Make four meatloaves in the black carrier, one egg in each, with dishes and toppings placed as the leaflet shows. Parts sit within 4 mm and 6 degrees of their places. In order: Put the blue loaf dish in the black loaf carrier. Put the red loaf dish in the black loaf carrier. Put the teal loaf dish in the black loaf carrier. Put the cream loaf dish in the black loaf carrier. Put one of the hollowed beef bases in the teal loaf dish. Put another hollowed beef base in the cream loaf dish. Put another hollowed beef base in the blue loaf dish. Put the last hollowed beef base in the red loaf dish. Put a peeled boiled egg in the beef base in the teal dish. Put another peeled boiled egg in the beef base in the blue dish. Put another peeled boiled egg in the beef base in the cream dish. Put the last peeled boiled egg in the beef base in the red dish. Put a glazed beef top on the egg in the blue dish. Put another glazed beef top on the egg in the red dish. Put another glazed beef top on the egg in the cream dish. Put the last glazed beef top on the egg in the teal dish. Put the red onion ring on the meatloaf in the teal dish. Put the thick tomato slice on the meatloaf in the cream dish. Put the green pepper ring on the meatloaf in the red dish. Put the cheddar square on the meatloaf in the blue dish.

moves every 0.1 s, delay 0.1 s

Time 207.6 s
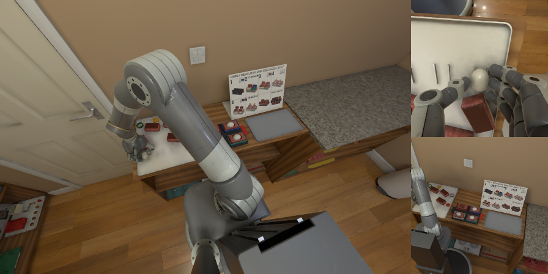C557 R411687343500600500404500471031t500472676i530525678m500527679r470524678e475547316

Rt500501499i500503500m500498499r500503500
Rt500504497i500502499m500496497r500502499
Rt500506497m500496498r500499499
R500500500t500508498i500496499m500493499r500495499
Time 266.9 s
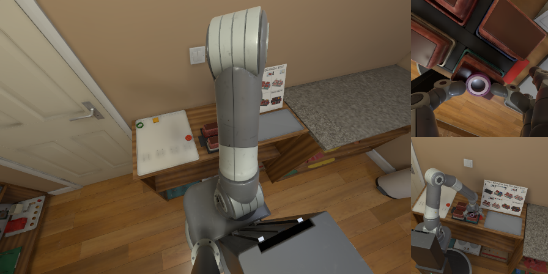C557 R551677372500600500569500573042t500464659i530600673m500529660r470601674e515533319

Rt500497506m500503500
Rt500497503i500507496m500506503r500507496
Rt500496502
Rt500495501i500506497
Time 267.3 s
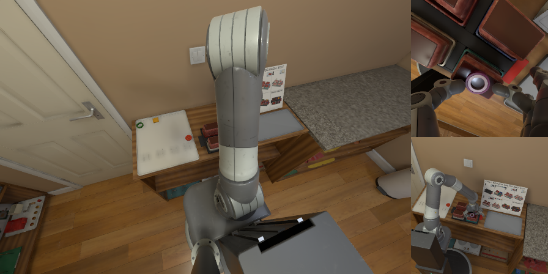C557 R551677372500600500569500573048t500462663i530602672m500534661r470603672e515533319

Rt500498499
R499500499t500496500
R499494499t500500497
R498487500500499500500t500501496
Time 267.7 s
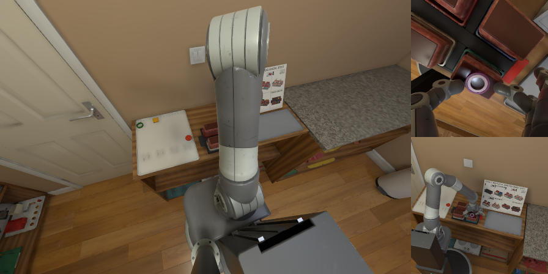C557 R551677371500600500569500573053t500460663i530607670m500536663r470607670e515533319

R492483500500496500500t500503497i500507495r500507495
R484483501500492500500t500501499i500512492r500512491
R475485502500488500500t500500501i500514490r500514490
R469489502500485500500i500511492r500511492
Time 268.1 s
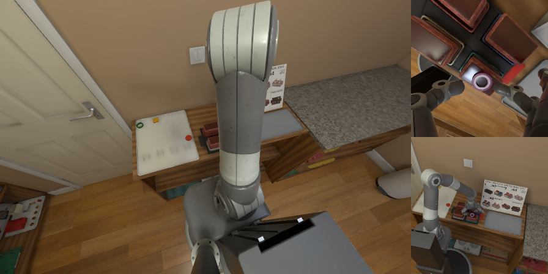C557 R546669372500600500562500578051t500462660i530615665m500536663r470615665e515529312

R466493501500484500500i500507495r500506495
R464495501499483500500i500504497r500503497
R463497502499483501500
R464499502500483501500i500501499r500505496
